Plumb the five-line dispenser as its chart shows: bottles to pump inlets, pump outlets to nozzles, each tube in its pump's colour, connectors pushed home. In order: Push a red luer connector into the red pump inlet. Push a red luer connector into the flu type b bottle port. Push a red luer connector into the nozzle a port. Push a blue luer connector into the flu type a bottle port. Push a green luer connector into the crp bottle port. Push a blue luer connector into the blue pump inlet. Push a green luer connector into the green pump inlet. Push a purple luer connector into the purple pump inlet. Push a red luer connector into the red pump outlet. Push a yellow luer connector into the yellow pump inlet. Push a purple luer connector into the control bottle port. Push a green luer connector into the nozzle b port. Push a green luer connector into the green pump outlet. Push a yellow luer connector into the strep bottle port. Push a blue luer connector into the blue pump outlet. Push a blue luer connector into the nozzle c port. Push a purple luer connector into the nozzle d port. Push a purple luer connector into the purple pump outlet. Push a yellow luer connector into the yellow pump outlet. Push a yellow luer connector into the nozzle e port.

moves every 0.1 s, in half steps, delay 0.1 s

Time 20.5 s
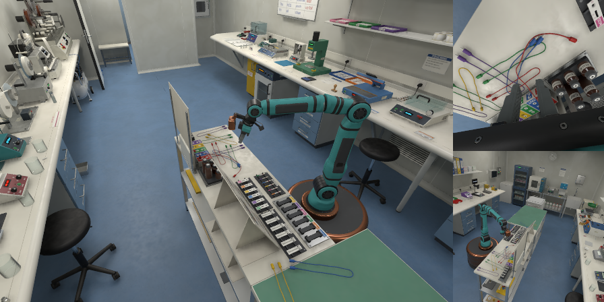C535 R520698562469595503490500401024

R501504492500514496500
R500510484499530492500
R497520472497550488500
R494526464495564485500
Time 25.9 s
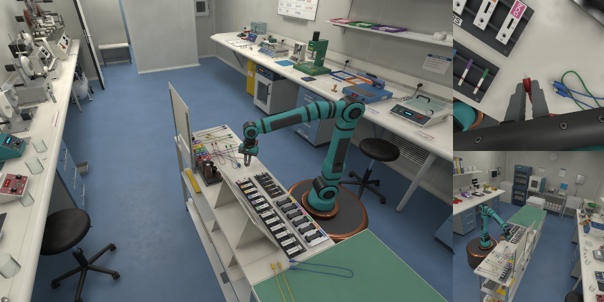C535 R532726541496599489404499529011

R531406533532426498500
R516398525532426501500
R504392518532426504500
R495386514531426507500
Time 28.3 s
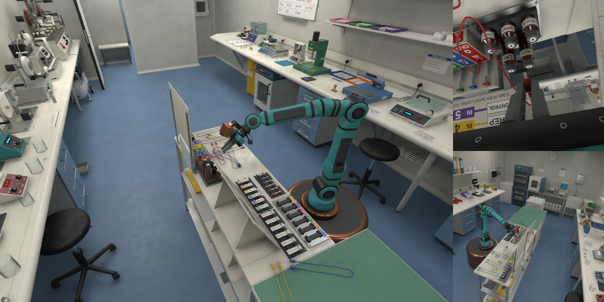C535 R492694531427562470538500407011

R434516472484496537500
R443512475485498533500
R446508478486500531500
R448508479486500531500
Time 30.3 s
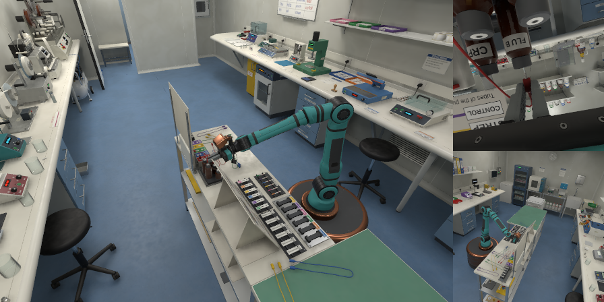C535 R472704523411522460541500409011

hold
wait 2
R503502499
R503506499
R503514499
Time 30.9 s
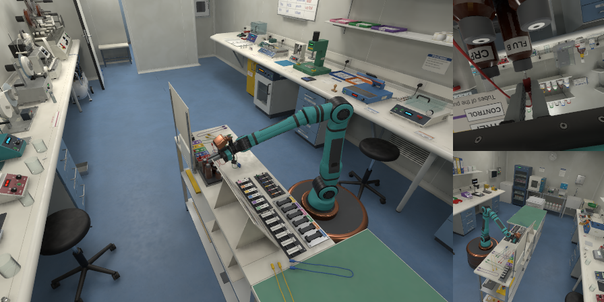C535 R472705523411522460541500409011

R502518501
R502522501
R503526499
hold
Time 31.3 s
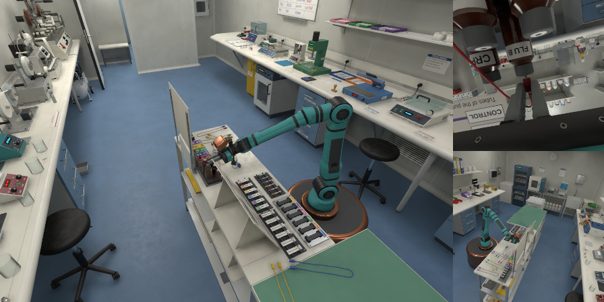C535 R472706523411521460541500409011

hold
R503504499
R503498499
R503496499
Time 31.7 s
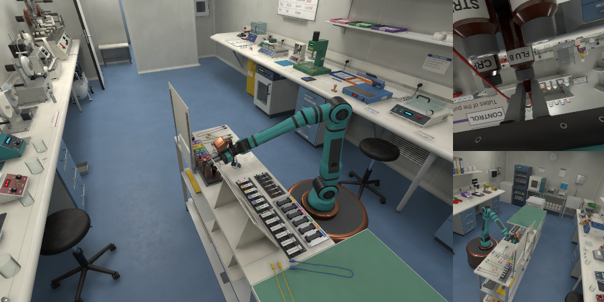C535 R472708523411520460541500409011

hold
hold
hold
hold
hold
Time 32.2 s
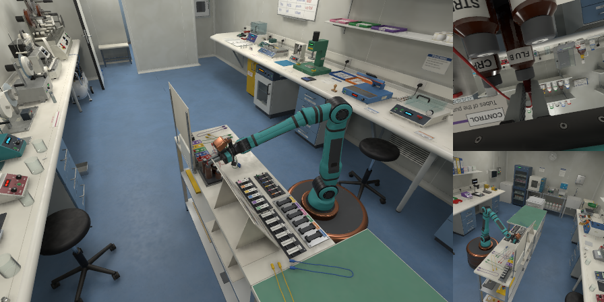C535 R472708523411522460541500409011

R504496500500500500510
hold
hold
hold
R511490505
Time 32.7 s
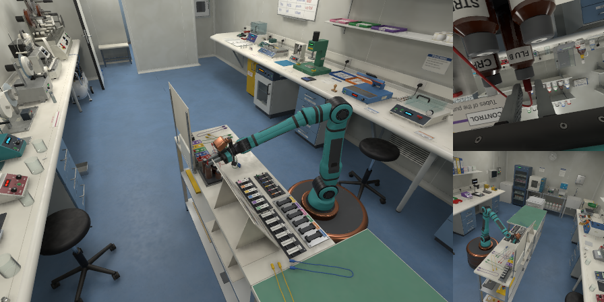C535 R472708523411522460541500409021

R531476514
R549464533502498496500
R559460555507494490500
R559464575510490483500
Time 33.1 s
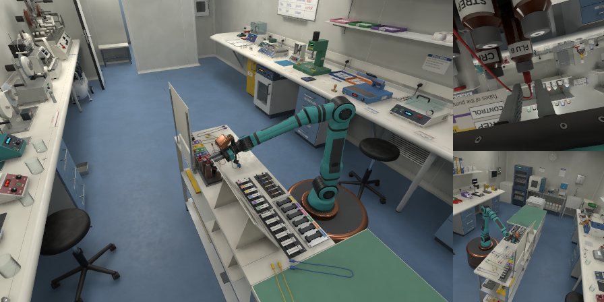C535 R476704525411523460541500409021

R550474589513486475500
R540484601516484470500
R534490611520482465500
R532494623524480459500
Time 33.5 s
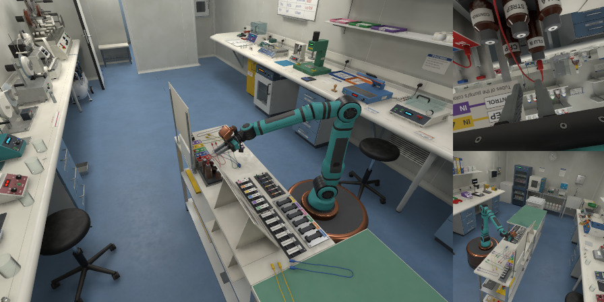C535 R483700539418536455548500412021

R533494636527478456503
R536494646531476453500
R537494653533476452500
R538494653536474455500
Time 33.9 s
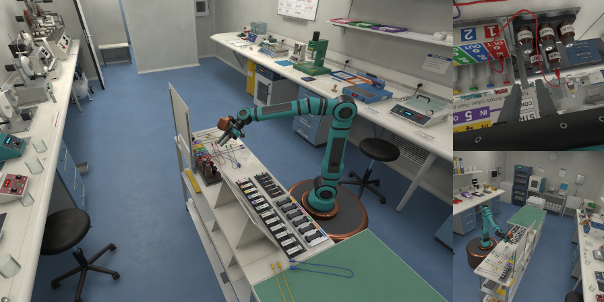C535 R488700559434559453559500419024

R538494653538474456500
R538492651539474457500
R536492649539474457500
R535492643539474460500
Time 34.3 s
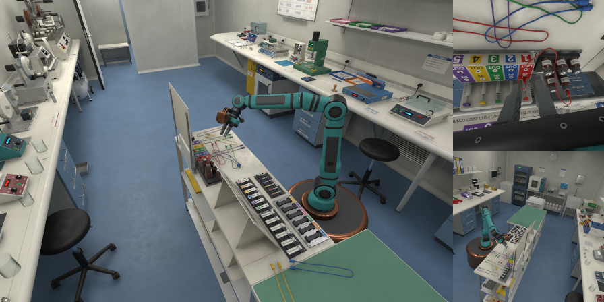C535 R494699583457580459569500428024

R532492633536476466500
R527492610532480472500
R521492580525484480500
R513494546
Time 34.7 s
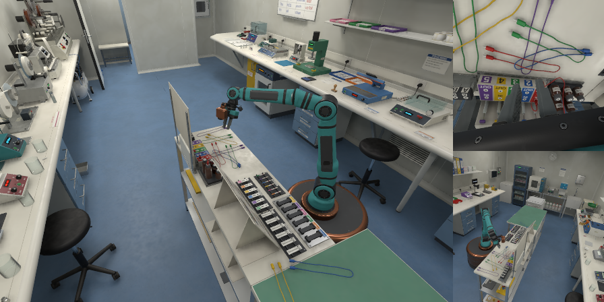C535 R498699603476593471577500436024

R506496521508494494500
hold
hold
hold
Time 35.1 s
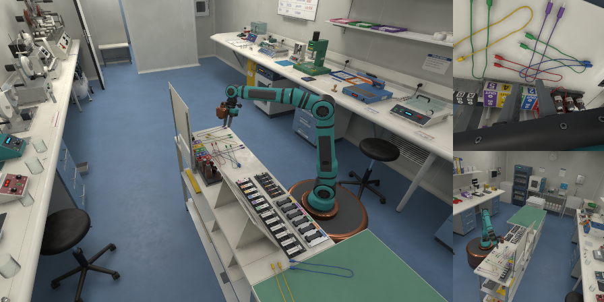C535 R499698607481595475579500439024

hold
R491510502508488497500
R478522504514476492500
R460540508525458486500
R448554510530446484500
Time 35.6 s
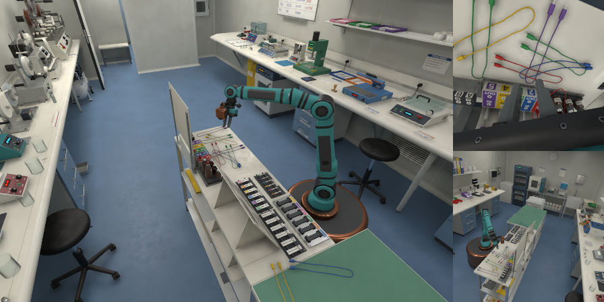C535 R498699607483596477582500442024

R439562512537438484500
R437564513540434486500
R435566515543432488500
R435564514544432492500
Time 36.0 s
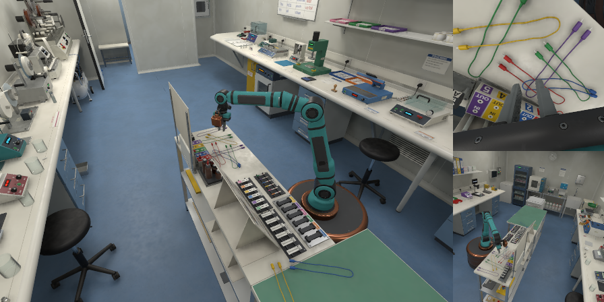C535 R489709609497600491595501470024

R436564514544434496500
R439560514542436501500
R448550510534446503500
R462538508526458503500
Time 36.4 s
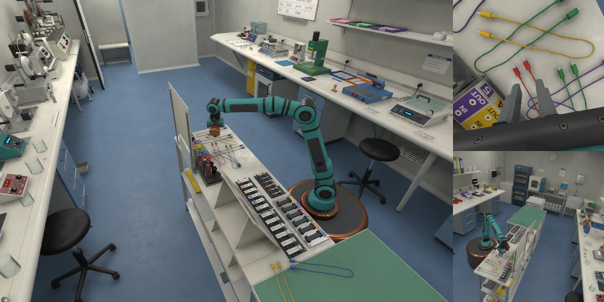C535 R479719612499599514600500505024

R477522505518474504500
hold
R498502500
hold
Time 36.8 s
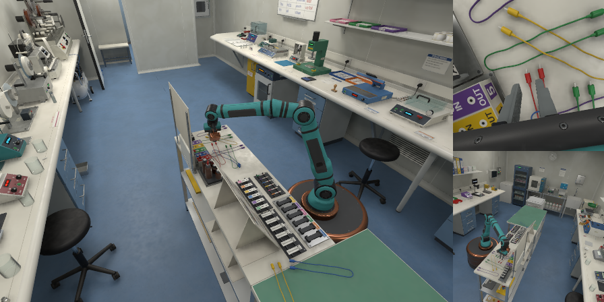C535 R474725613494597525597500524024

R500496498500500500500
hold
R502496499
R502500499
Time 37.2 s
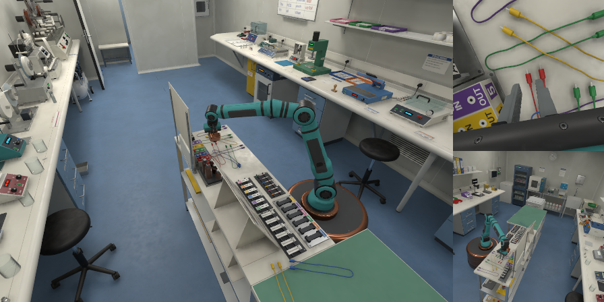C535 R474725613494597525597500524024

R502520499
R502544500
R500566500
R500574500
